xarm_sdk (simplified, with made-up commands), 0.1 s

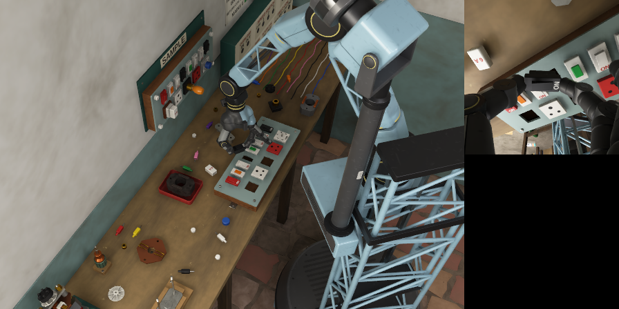R 392 382 894, -14 -3 -99, 21 -98 0, 41, tips 0 -33 175, 30 95 176, 0 32 178, -30 106 172. Camera -799 734 2347, 61 -17 -77, -26 -97 1
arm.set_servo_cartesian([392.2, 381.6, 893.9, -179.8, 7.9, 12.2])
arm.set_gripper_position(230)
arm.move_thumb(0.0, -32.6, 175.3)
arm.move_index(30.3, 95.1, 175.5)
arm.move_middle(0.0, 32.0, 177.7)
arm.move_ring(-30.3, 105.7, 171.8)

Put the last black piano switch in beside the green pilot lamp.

arm.set_servo_cartesian([386.9, 370.2, 893.8, -179.9, 7.9, -6.3])
arm.set_gripper_position(150)
arm.move_thumb(0.0, -9.6, 167.8)
arm.move_index(30.3, 94.7, 175.7)
arm.move_middle(0.0, -4.8, 162.8)
arm.move_ring(-30.3, 108.5, 169.8)
